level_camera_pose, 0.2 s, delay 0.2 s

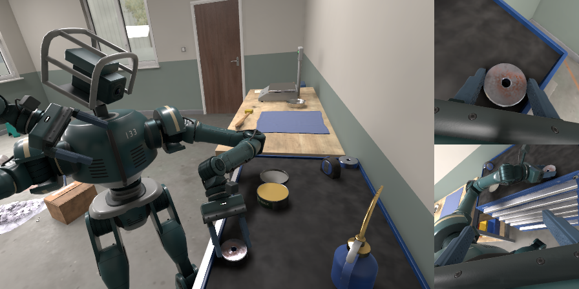R -328 211 539, 81 54 21, -4 41 -91, 110. L -4 481 423, 20 70 -69, -96 -2 -30, 66. Camera 509, -4 42 91, 100 9 0
R418553385581554521496541409110 L499620356520570431404498470066

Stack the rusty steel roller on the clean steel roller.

L505608361522569431405498467056
